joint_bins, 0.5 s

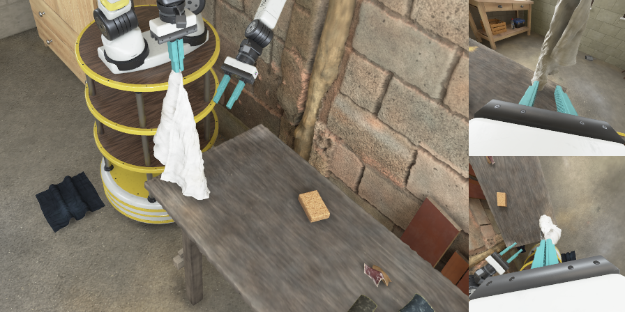R joints -2 25 -4 56 -7 95 -2, 638 -223 541, 7 0 -100, -1 -100 0, 2. L joints 56 52 72 127 -25 8 -49, 573 -25 278, 34 -78 -53, -92 -40 0, 40. Camera 1624 -769 1379, -55 42 -73, 58 82 3

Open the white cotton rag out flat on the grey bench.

129 126 130 131 127 127 117 0 125 138 134 117 126 147 122 93
